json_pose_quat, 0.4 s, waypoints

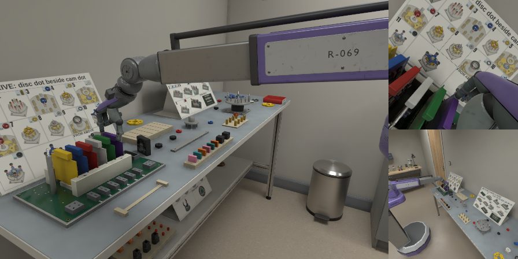R 826 -137 112, -1 -1 -100, 98 -21 -1, 27, tips 15 13 122, 15 79 123, 7 33 70, -8 29 64, -17 31 57. Base. Camera 336 520 394, 30 -90 -32, -95 -32 2
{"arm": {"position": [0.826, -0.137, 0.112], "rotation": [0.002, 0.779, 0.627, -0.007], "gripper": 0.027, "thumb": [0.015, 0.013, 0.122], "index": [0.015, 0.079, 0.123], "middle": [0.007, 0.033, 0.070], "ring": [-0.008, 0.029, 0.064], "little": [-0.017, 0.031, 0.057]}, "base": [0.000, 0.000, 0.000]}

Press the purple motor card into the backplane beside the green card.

{"arm": {"position": [0.826, -0.137, 0.108], "rotation": [0.001, 0.776, 0.630, -0.012], "gripper": 0.029, "thumb": [0.015, 0.012, 0.122], "index": [0.016, 0.079, 0.123], "middle": [0.007, 0.032, 0.070], "ring": [-0.008, 0.028, 0.063], "little": [-0.018, 0.031, 0.057]}, "base": [0.000, 0.001, 0.000]}
